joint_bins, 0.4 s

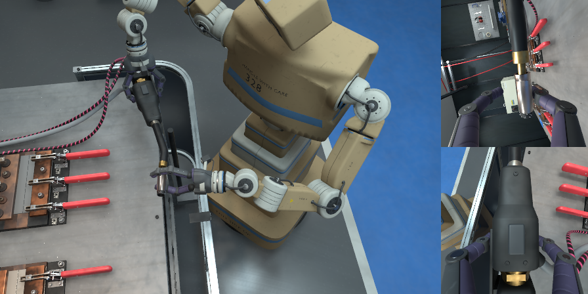R joints 1 128 22 132 -48 31 -164, 346 -314 153, 26 27 -93, 81 -58 5, 64, tips 0 -42 146, 0 39 147. L joints 54 9 -37 95 -35 -24 44, 553 -73 190, 56 -82 -7, 7 13 -99, 42, tips 0 31 146, 0 -27 146. Torso joints 336. Camera 823 324 1163, -41 -29 -87, -60 80 2

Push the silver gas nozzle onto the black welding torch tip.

128 128 128 128 128 128 128 100 128 128 128 128 128 128 129 129 129 126 127 130 128 77 128 126 128 128 128 128 128
